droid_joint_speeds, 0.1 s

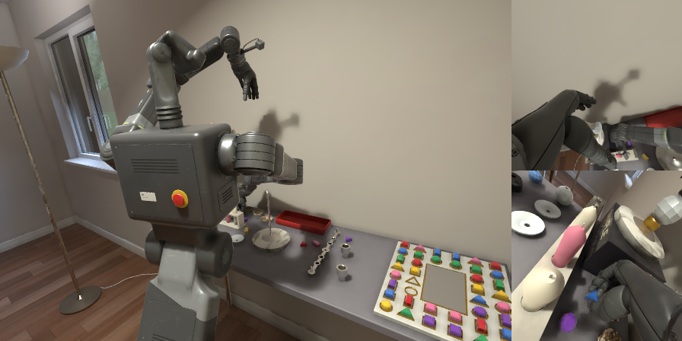R joints 65 6 -92 58 82 -38 -19, 514 89 26, 0 -2 -100, 38 92 -2, 9, tips 15 33 124, 24 58 126, 6 55 125, -10 40 61, -21 40 56. L joints 128 3 -77 75 88 -103 72, 420 -64 591, 0 0 -100, -100 0 0, 96, tips 15 12 123, 21 -106 124, 4 -106 125, -13 -107 122, -28 -104 102. Torso joints 376. Base. Camera -577 -461 608, 89 36 -29, 35 -93 -9

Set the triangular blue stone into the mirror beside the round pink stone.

[0.06, 0.61, 0.08, 0.68, 0.18, -0.16, -0.38, 1.00, 0.000, 0.000, 0.000, 0.000, 0.000, 0.000, 0.000, 0.000, 0.000, 0.000, 0.000, 0.000, -0.006, -0.005, -0.012, 0.00, -0.01, 0.00, -0.01, 0.00, 0.00, 0.00, 0.00, 0.000, 0.000, 0.000, 0.000, 0.000, 0.000, 0.000, 0.000, 0.000, 0.000, 0.000, 0.000, 0.000, 0.000, 0.000, 0.000, 0.000, 0.000, 0.00]
